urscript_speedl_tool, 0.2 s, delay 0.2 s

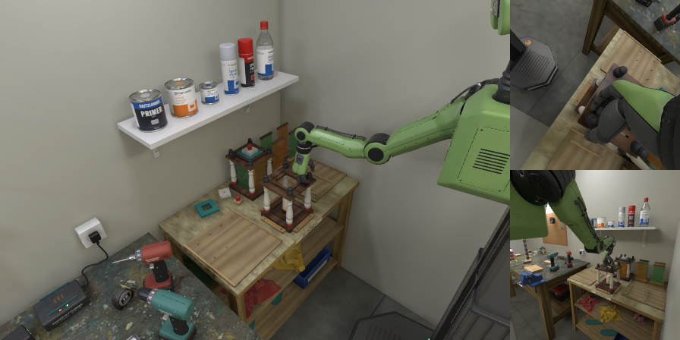R 197 831 1104, 40 82 42, -57 58 -59, 38, tips 15 20 124, 24 73 126, 7 72 125, -10 41 65. Base. Camera 1067, -3 58 81, 100 5 0

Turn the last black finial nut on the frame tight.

speedl(in_tool([0.011, -0.001, 0.001, -0.05, -1.26, -1.74]), a=5)
rq_move(155)
set_thumb([0.000, 0.000, 0.000])
set_index([0.000, 0.000, 0.000])
set_middle([0.000, 0.000, 0.000])
set_ring([0.000, 0.000, 0.000])
set_base([0.000, 0.000, 0.00])
